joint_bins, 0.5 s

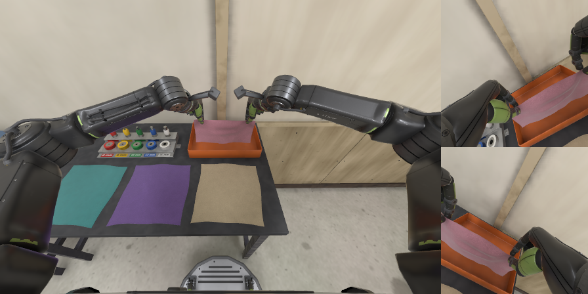R joints 95 39 -88 102 -124 67 -109, 582 -108 1053, 14 15 -98, 99 1 15, 0, tips 15 39 123, 17 54 124, 7 45 63, -10 43 56, -22 42 51. L joints 87 33 -78 101 51 -75 71, 578 73 1051, 14 -15 -98, -99 1 -15, 0, tips 15 -45 124, 16 -59 126, 7 -45 63, -10 -43 56, -22 -42 51. Torso joints 423. Base. Head 0 46. Camera 105 0 1394, 69 0 -72, 0 -100 0

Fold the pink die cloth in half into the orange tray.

112 129 121 129 108 117 137 0 128 128 128 128 128 128 128 128 128 128 128 128 128 128 128 112 129 121 128 110 139 135 0 128 128 128 128 128 128 128 128 128 128 128 128 128 128 128 128 128 128 128 128 128
